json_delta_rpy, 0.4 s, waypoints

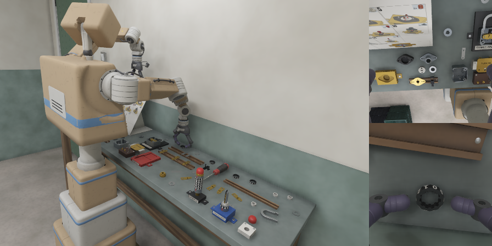R 502 -132 6, 7 1 -100, -12 99 0, 42, tips 0 -30 130, 0 29 131. L 400 206 326, 0 0 -100, 0 -100 0, 126, tips 0 75 146, 0 -74 147. Base. Camera -393 -977 569, 69 65 -32, 70 -71 7

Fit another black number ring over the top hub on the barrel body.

{"right": {"position": {"x": 1.2, "y": 0.3, "z": -8.2}, "rotation": {"roll": 0.1, "pitch": -0.2, "yaw": 0.5}, "index": {"index_x": 0.0, "index_y": -0.1, "index_z": 0.1}}, "left": {"position": {"x": -0.2, "y": -0.2, "z": 0.1}}, "base": {"forward": 0.2, "left": 0.1, "turn_left": 0.0}}
